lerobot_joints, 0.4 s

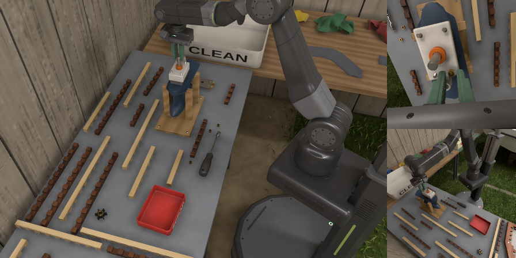R joints -9 43 60 0 77 -97, 661 33 274, 0 0 -100, 96 29 0, 16. Torso joints 439. Base. Camera -104 867 1115, 43 -52 -74, -77 -64 0
{"j1.pos": -9.3, "j2.pos": 43.1, "j3.pos": 59.8, "j4.pos": 0.1, "j5.pos": 77.2, "j6.pos": -97.4, "grip.pos": 15, "t1.pos": 439.0, "forward.pos": 0.0, "left.pos": 0.0, "turn_left.pos": 0.0}

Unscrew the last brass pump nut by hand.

{"j1.pos": -9.2, "j2.pos": 43.1, "j3.pos": 59.8, "j4.pos": 0.2, "j5.pos": 77.2, "j6.pos": -44.1, "grip.pos": 15, "t1.pos": 439.0, "forward.pos": 0.0, "left.pos": 0.0, "turn_left.pos": 0.0}
